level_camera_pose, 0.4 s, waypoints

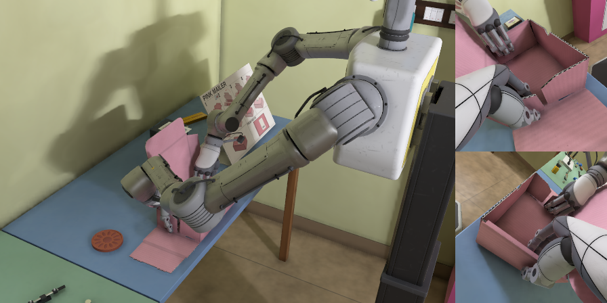R -31 1008 1475, 1 99 11, -45 10 -89, 22, tips 16 34 133, 24 72 135, 7 72 135, -11 72 131. L -142 1032 1271, 11 99 -13, -48 -6 -87, 0, tips 17 -42 134, 26 -56 135, 7 -55 133, -12 -55 130. Base. Camera 1051, 2 51 86, 100 -3 0
R492752619501599511455510411022t500500500i500500500m500500500r500500500 L464758568511599487452494413000t500500500i500500500m500500500r500500500 B500500500

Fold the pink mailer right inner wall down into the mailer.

R492754619502599511455510411006t500505499i500496499m500498499r500500501 L465761567513598485452493413000t502479492i497510496m500503499r500501500 B500501500
